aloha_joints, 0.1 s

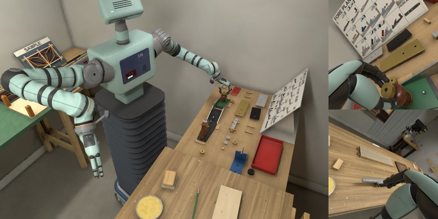R joints 30 114 -28 118 -122 73 -137, 395 -465 421, 0 0 -100, 87 -50 0, 81, tips 13 -10 103, 18 89 104, 3 90 105. L joints -29 49 12 103 44 -58 58, 263 565 87, 1 -2 -100, -79 -61 0, 30, tips 13 -18 105, 20 -60 106, 5 -60 106. Torso joints 432. Base. Camera 946 -677 1081, -55 54 -63, 72 69 -5
[-0.509, 0.863, 0.209, 1.806, 0.770, -1.006, 1.004, 0.37, 0.013, -0.018, 0.105, 0.020, -0.060, 0.106, 0.005, -0.060, 0.106, 0.522, 1.983, -0.482, 2.055, -2.122, 1.278, -2.383, 1.00, 0.013, -0.010, 0.103, 0.018, 0.089, 0.104, 0.003, 0.090, 0.105, 0.432, 0.000, 0.000, 0.000]

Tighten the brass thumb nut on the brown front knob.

[-0.386, 0.665, 0.265, 1.848, 0.599, -1.424, 1.425, 0.24, 0.013, -0.022, 0.105, 0.020, -0.054, 0.106, 0.005, -0.054, 0.106, 0.522, 1.979, -0.480, 2.054, -2.126, 1.282, -2.385, 1.00, 0.013, -0.010, 0.103, 0.018, 0.089, 0.104, 0.003, 0.090, 0.105, 0.432, 0.000, 0.000, 0.000]
